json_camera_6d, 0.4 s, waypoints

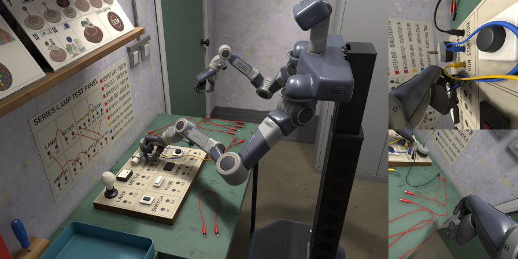R 55 -190 1765, 5 87 50, -99 11 -8, 10, tips 17 29 106, 18 65 108, 6 43 74, -10 40 67, -21 39 60. L -207 131 1439, -55 83 0, 58 38 -72, 0, tips 17 -38 106, 19 -58 108, 6 -45 62, -10 -43 56, -22 -42 51. Base. Camera 874, -5 -87 -50
{"right": {"position": [0.055, -0.190, 1.765], "rotation": [0.125, 0.490, -0.863, -0.991, 0.106, -0.083], "gripper": 0.010, "thumb": [0.017, 0.029, 0.106], "index": [0.018, 0.065, 0.108], "middle": [0.006, 0.043, 0.074], "ring": [-0.010, 0.040, 0.067], "little": [-0.021, 0.039, 0.060]}, "left": {"position": [-0.207, 0.131, 1.439], "rotation": [0.597, 0.398, 0.697, 0.583, 0.382, -0.717], "gripper": 0.000, "thumb": [0.017, -0.038, 0.106], "index": [0.019, -0.058, 0.108], "middle": [0.006, -0.045, 0.062], "ring": [-0.010, -0.043, 0.056], "little": [-0.022, -0.042, 0.051]}, "base": [0.000, 0.000, 0.000]}

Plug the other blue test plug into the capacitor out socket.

{"right": {"position": [0.054, -0.190, 1.765], "rotation": [0.125, 0.491, -0.862, -0.991, 0.106, -0.083], "gripper": 0.010, "thumb": [0.017, 0.028, 0.106], "index": [0.017, 0.065, 0.108], "middle": [0.006, 0.043, 0.074], "ring": [-0.010, 0.040, 0.067], "little": [-0.021, 0.039, 0.060]}, "left": {"position": [-0.205, 0.128, 1.440], "rotation": [0.599, 0.399, 0.694, 0.581, 0.380, -0.720], "gripper": 0.000, "thumb": [0.020, -0.052, 0.097], "index": [0.022, -0.043, 0.099], "middle": [0.006, -0.045, 0.063], "ring": [-0.010, -0.043, 0.056], "little": [-0.021, -0.042, 0.051]}, "base": [0.000, 0.000, 0.000]}
